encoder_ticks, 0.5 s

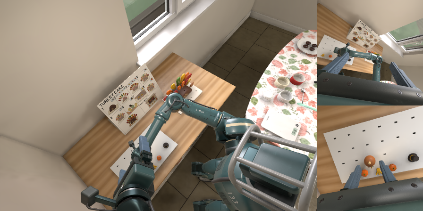R joints 102 25 -105 88 -88 82 -78, 522 -114 133, 13 -11 -99, -63 -77 0, 49. L joints 130 8 -55 43 -67 95 -144, 449 -23 651, 22 -74 -63, -51 -64 57, 110. Torso joints 377. Base. Camera 338 65 1114, 9 -47 -88, -100 -4 -8
3206,2331,849,3053,1041,2982,1158,49,3525,2137,1422,2543,1281,3134,405,110,377,0,0,2048

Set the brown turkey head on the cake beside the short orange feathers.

3161,2325,830,3033,1005,2941,1150,49,3525,2136,1422,2543,1281,3134,406,110,377,0,0,2048
